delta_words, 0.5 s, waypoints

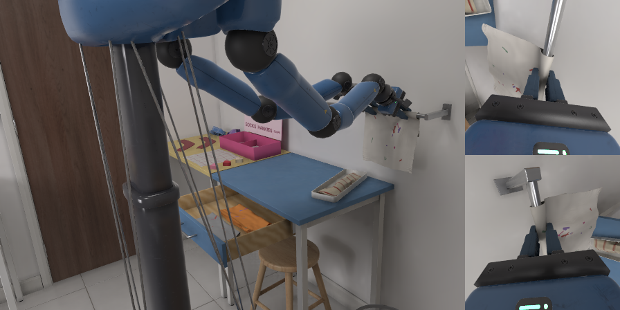R 616 298 1381, 71 56 43, -48 83 -29, 18. L 545 299 1501, 70 57 42, 49 -82 30, 18. Base. Camera 1431, -2 29 96, 100 7 0

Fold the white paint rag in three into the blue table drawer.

R left 6 down 2 near 3 tipnear 1 tipleft 1 close 5 L left 1 down 2 close 5 B500500500
